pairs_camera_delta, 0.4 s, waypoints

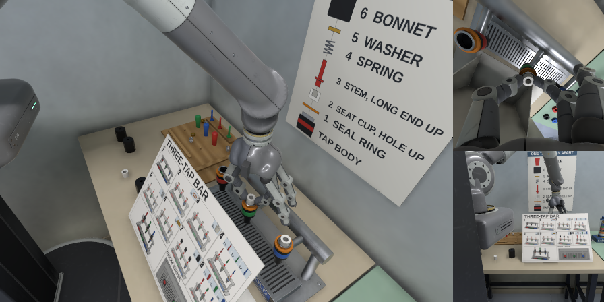R 62 110 662, -1 77 63, 90 28 -33, 17, tips 0 -22 175, 30 95 176, 0 19 177, -30 96 176. Camera 703, 6 -76 -65

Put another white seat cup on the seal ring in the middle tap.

position x=+0 y=+0 z=+0 grip=+8 thumb thumb_x=+0 thumb_y=-4 thumb_z=+0 index index_x=+0 index_y=+0 index_z=+0 middle middle_x=+0 middle_y=+5 middle_z=+0 ring ring_x=+0 ring_y=+0 ring_z=+0
